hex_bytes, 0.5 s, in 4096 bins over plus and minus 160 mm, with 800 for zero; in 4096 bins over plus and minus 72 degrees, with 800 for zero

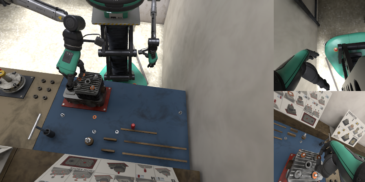R -210 535 341, 4 100 -1, -41 1 -91, 6, tips 17 32 107, 18 61 108, 7 45 64, -10 41 57, -22 42 52. L 126 886 774, -30 76 58, -47 -65 60, 96, tips 15 12 123, 21 -106 124, 4 -106 125, -13 -107 122, -28 -104 102. Base. Camera 1522, 5 87 48, 100 -6 0

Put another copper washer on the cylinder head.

7A286B8F67FE8057C8F977F77F17FE7F38108078007F28227F98068177FC7F380C800800800800800800000800800800800800800800800800800800800800800800800800800
